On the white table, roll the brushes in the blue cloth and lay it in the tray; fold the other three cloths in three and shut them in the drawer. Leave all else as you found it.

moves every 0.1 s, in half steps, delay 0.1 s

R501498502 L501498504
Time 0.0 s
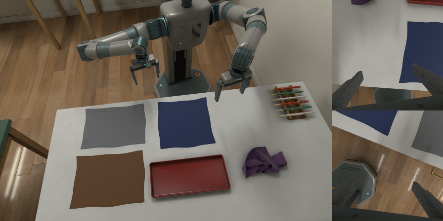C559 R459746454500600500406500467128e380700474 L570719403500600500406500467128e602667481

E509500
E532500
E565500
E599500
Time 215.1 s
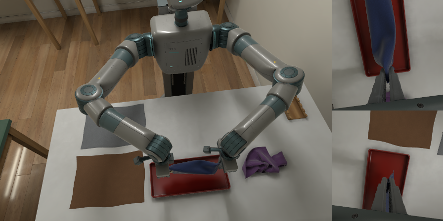C559 R489728314500600499489501599007e420660365 L553738322500600499489501599009e613662383

R507492542 L507494542
R504494527
L502496516
hold
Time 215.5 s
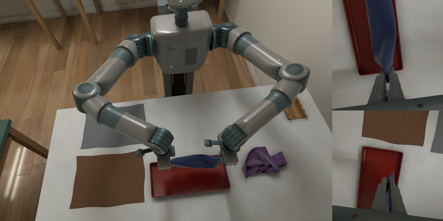C559 R490727319500600500489500599007e419659366 L554738327500600500489500599009e616661384

hold
hold
hold
hold
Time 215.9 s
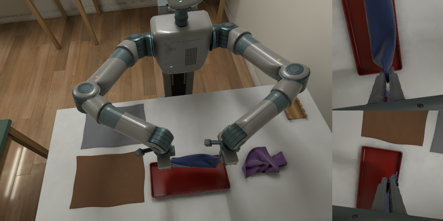C559 R490727319500600500489500599007e419659366 L554738327500600500489500599009e616661385

hold
hold
hold
hold
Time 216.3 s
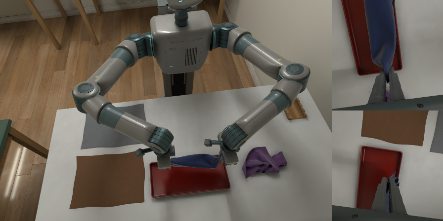C559 R490727319500600500489500599007e419659366 L554738327500600500489500599009e616661385

hold
hold
hold
hold
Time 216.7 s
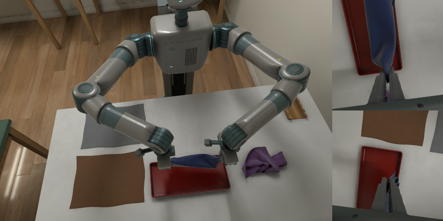C559 R490727319500600500489500599007e419659366 L554738327500600500489500599009e616661385

B499500500
B490500500
B474500500
B459500500
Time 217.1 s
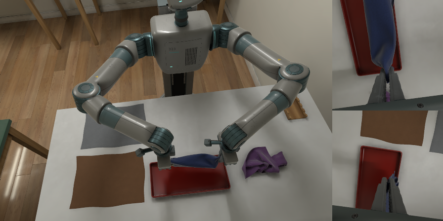C559 R490728322500600501489499599007e418659370 L554739330500600501489499599009e616661389

B450500500
B447500500
B453500500
B465500500
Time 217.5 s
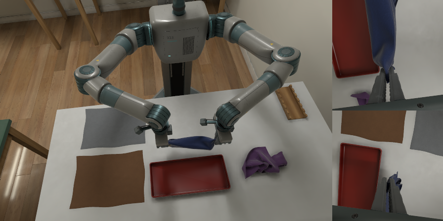C559 R487726346500600500488500599007e415659391 L551737354500600500489500599009e614661410

B482500500
hold
hold
hold
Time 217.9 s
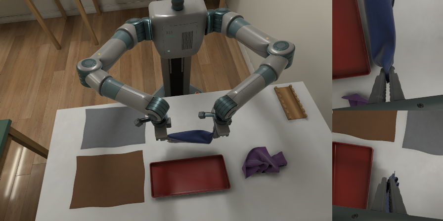C559 R487728348500600501489499599007e415659395 L551739356500600500489500599009e612661414

hold
hold
hold
hold
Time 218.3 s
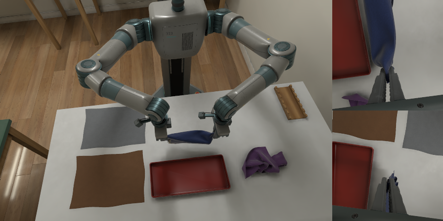C559 R486726350500600500488500599007e415659396 L550738357500600500489500599009e613661414

hold
hold
hold
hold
